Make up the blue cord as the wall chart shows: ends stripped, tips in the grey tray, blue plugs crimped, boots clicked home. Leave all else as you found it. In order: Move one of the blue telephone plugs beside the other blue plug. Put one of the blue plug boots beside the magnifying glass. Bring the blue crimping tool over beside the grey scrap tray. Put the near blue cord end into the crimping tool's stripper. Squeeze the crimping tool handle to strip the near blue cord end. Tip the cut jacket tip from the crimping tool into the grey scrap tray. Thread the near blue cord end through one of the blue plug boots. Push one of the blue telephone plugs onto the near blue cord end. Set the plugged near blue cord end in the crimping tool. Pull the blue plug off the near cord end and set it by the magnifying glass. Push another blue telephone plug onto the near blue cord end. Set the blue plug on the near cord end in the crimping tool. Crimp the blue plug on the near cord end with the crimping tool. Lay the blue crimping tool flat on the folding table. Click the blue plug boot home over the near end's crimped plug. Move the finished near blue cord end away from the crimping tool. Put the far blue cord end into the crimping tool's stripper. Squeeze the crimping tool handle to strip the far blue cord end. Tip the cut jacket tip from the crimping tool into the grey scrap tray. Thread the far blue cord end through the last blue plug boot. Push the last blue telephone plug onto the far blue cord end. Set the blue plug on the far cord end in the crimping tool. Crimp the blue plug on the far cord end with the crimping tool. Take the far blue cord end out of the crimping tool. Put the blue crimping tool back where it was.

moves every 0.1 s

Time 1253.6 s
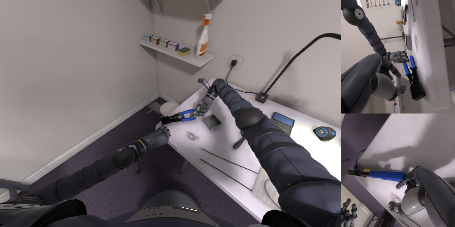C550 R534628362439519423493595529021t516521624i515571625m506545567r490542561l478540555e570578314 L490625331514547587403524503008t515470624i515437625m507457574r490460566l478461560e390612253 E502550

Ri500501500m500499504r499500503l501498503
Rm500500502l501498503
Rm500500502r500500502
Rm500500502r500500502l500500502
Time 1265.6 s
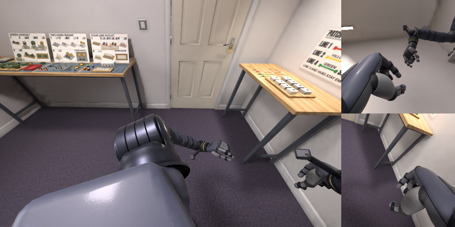C543 R613607287500600500575500566020t515522624i515572625m506544574r490540566l478539560e601575191 L579643323576500435500600500008t515470624i515437625m507457574r490460566l478461560e491615341 E572543

R503502501500500500500 L502502501 B538500500
B548500500
B556500500
B561500500
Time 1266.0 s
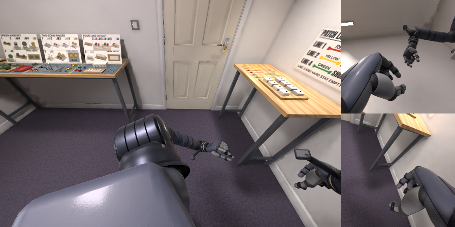C543 R613608287500600500575500566020t515522624i515572625m506544574r490540566l478539560e599575190 L579643323576500435500600500008t515470624i515437625m507457574r490460566l478461560e488615340 E572543

B563500500
B562500500
B558500500
R499499500 B552500501
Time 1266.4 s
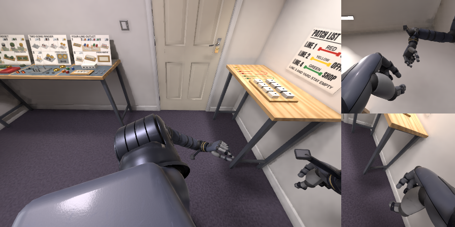C543 R613608286500600500575500566020t515522624i515572625m506544574r490540566l478539560e598574190 L578643323576500435500600500008t515470624i515437625m507457574r490460566l478461560e488615340 E572543

B543500501
B531500500
B519500500
B507500500
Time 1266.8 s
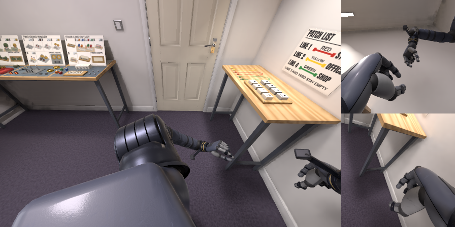C543 R613608287500600500575500566020t515522624i515572625m506544574r490540566l478539560e600574190 L578643323576500435500600500008t515470624i515437625m507457574r490460566l478461560e490615341 E572543

B500500496
B499500490
B500500484
B500500478
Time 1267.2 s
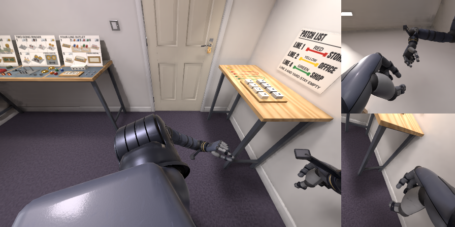C543 R613608287500600500575500566020t515522624i515572625m506544574r490540566l478539560e602574192 L579643323576500435500600500008t515470624i515437625m507457574r490460566l478461560e490615341 E572543

B500500472
L500499499 B500500466
R500499499 B500500461
R501500499 L501500499 B500500456
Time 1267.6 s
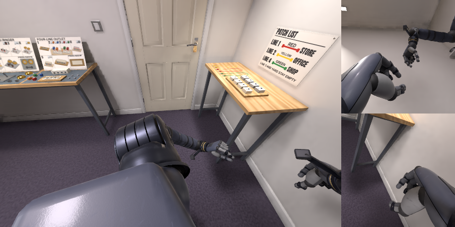C543 R613608287500600500575500566020t515522624i515572625m506544574r490540566l478539560e602574193 L579643323576500435500600500008t515470624i515437625m507457574r490460566l478461560e489615341 E572543

B500500450
R500500499 B500500445
B500500441
B500500438
